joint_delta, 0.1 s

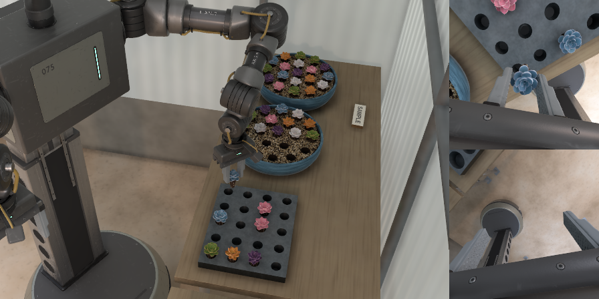R joints -29 142 36 97 -78 43 131, 482 -412 484, 0 0 -100, 0 -100 0, 110. L joints 91 37 -113 115 -69 -8 147, 450 252 132, 0 0 -100, -33 -94 0, 35. Torso joints 820. Base. Camera 1128 -640 1289, -45 57 -69, 77 64 2

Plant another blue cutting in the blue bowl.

L532581497511485526388499 B500500500
